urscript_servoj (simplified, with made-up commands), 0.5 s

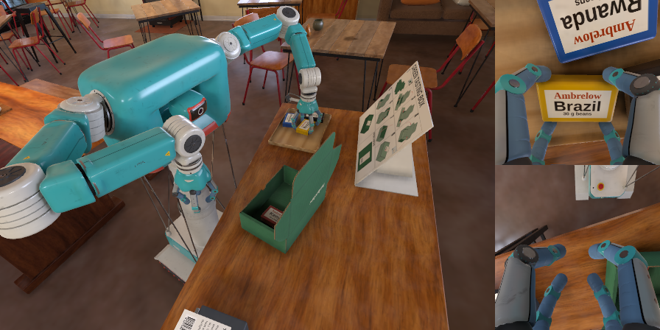R joints 86 66 -73 128 102 -86 37, 337 -207 173, -9 0 -100, 73 68 -6, 39, tips 0 -26 123, 26 0 123, 0 26 123, -27 0 123. L joints 38 93 -60 125 79 -66 3, 318 424 25, 0 0 -100, -75 66 1, 79, tips 0 45 123, 46 0 123, 0 -47 123, -48 0 124. Torso joints 407. Base. Camera 768 -484 719, -49 56 -67, 79 60 -8
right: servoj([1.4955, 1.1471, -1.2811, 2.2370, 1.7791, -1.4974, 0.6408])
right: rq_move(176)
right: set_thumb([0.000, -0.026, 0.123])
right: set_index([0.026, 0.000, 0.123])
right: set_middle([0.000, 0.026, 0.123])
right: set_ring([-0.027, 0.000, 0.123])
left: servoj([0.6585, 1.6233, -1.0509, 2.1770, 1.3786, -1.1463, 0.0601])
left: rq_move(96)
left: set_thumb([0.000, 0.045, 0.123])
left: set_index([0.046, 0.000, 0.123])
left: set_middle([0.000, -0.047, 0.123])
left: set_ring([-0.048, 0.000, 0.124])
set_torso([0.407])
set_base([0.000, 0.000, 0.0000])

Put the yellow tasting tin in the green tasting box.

right: rq_move(177)
left: rq_move(129)
left: set_thumb([0.000, 0.036, 0.123])
left: set_index([0.024, 0.000, 0.119])
left: set_middle([0.000, -0.026, 0.120])
left: set_ring([-0.028, 0.000, 0.121])
